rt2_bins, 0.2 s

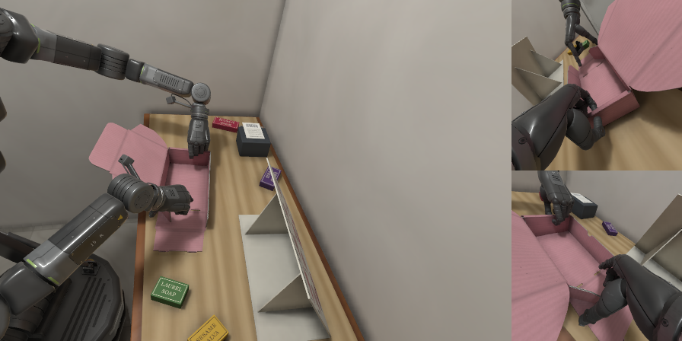R 464 79 67, -9 27 -96, 84 54 7, 72, tips 15 -12 123, 15 105 124, 6 44 74, -10 41 66, -21 39 60. L 484 333 56, -1 -6 -100, -10 99 -6, 1, tips 18 -34 105, 19 -55 108, 7 -45 63, -10 -42 56, -22 -41 51. Base. Camera 576 -461 716, 14 75 -65, 98 -2 19

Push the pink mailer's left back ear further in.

0 134 142 128 123 122 172 63 128 128 128 128 128 128 128 128 128 128 128 128 128 128 128 128 128 128 128 128 128 255 128 128 128 128 128 128 128 128 128 128 128 128 128 128 128 128 128 128
